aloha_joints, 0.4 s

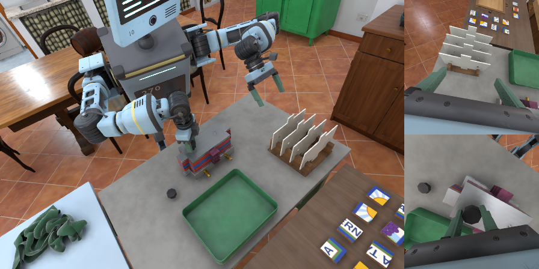R joints 120 12 -85 88 92 -95 -160, 500 2 144, 0 1 -100, -83 56 1, 38. L joints 141 74 -98 130 66 -82 -109, 504 362 232, 63 16 -76, 25 -97 1, 110. Torso joints 393. Base. Camera 1068 -92 810, -66 17 -73, 39 91 -14
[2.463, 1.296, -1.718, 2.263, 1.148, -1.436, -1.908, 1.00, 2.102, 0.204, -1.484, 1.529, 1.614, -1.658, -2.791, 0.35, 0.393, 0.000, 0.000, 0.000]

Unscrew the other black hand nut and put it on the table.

[2.463, 1.296, -1.718, 2.264, 1.147, -1.437, -1.907, 1.00, 2.108, 0.202, -1.480, 1.526, 1.619, -1.666, -2.785, 0.32, 0.393, 0.000, 0.000, 0.000]
